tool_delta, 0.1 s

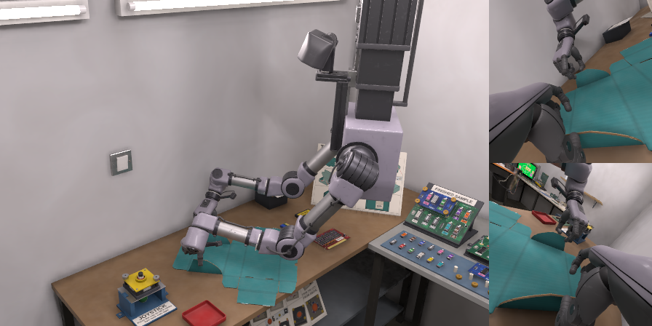R -133 1062 1690, -2 98 -20, -49 -19 -85, 24, tips 19 21 106, 24 77 109, 5 43 74, -11 40 66, -27 38 60. L -154 1062 1512, 3 98 20, 27 19 -94, 24, tips 18 -21 106, 24 -77 110, 5 -44 75, -11 -40 67, -27 -37 59. Base. Camera 1119, 1 40 92, 100 -2 0

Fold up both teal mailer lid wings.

R508517505493500500502t498497501i500500500m500500500r500500500l500500500 L508484505507501500501t499502502i500500500m500500499r500499500l500500500
